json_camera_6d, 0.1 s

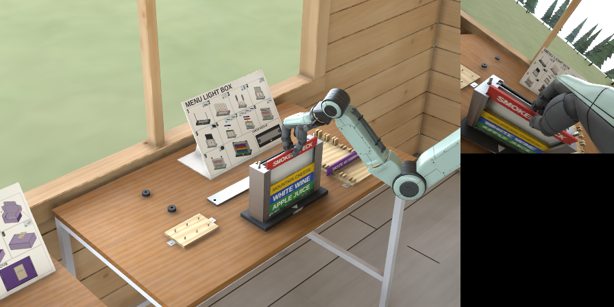R 204 -11 2155, -7 82 56, -65 -47 60, 1, tips 19 45 148, 31 64 150, 8 66 149, -14 52 68. Base. Camera 1344, -1 -85 -52
{"arm": {"position": [0.204, -0.011, 2.155], "rotation": [-0.757, 0.326, -0.566, -0.650, -0.465, 0.601], "gripper": 0.001, "thumb": [0.019, 0.045, 0.148], "index": [0.031, 0.064, 0.150], "middle": [0.008, 0.066, 0.149], "ring": [-0.014, 0.052, 0.068]}, "base": [0.000, 0.000, 0.000]}

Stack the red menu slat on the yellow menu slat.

{"arm": {"position": [0.203, -0.010, 2.158], "rotation": [-0.762, 0.327, -0.559, -0.635, -0.547, 0.546], "gripper": 0.000, "thumb": [0.018, 0.045, 0.148], "index": [0.031, 0.063, 0.150], "middle": [0.008, 0.065, 0.149], "ring": [-0.013, 0.051, 0.068]}, "base": [0.000, 0.000, 0.000]}
